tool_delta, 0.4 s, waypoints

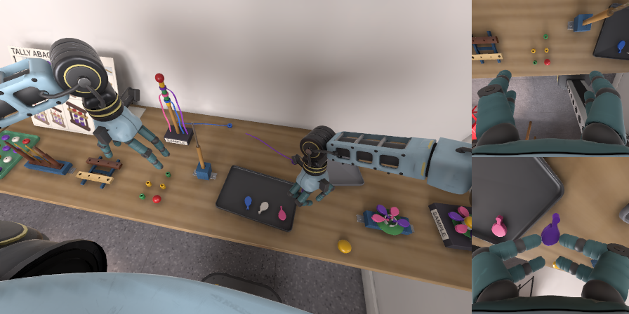R 231 602 255, 13 95 -27, 91 0 42, 21, tips 19 -18 108, 19 18 109, -19 15 108, -19 -15 108. L -240 401 292, 0 100 0, 97 0 -24, 112, tips 19 66 131, 19 -66 131, -19 -66 131, -19 66 131. Base. Camera 645, 0 82 57, 100 0 0

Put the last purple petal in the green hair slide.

R402572509517499553496t500502500i500498499m500500500r500500500 L500501500500500500500 B500500500
